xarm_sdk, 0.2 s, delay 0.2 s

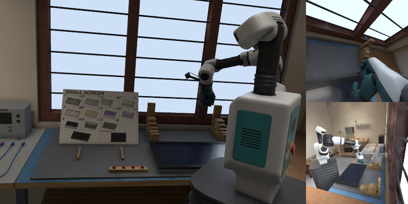R 411 -470 1052, -4 19 -98, 16 -97 -19, 15, tips 17 25 106, 17 66 108, 6 43 74, -10 40 66, -22 39 59. Base. Camera -171 829 1433, 56 -79 -25, -80 -59 8
arm.set_servo_cartesian([410.7, -470.3, 1052.3, -168.9, 0.3, 9.4])
arm.set_gripper_position(131)
arm.move_thumb(16.9, 24.6, 106.5)
arm.move_index(17.4, 65.7, 107.7)
arm.move_middle(6.1, 43.0, 73.6)
arm.move_ring(-9.6, 40.2, 66.2)
arm.move_little(-21.7, 38.7, 59.4)
base.move(0.0, 0.0, 0.0)

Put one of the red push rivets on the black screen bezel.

arm.set_servo_cartesian([410.2, -470.9, 1052.1, -168.9, 0.3, 9.4])
arm.set_gripper_position(81)
arm.move_thumb(16.9, 28.9, 105.3)
arm.move_index(17.4, 62.2, 106.6)
arm.move_middle(6.0, 43.1, 73.4)
arm.move_ring(-9.6, 40.4, 65.7)
arm.move_little(-20.7, 39.6, 59.5)
base.move(0.0, 2.0, 0.7)
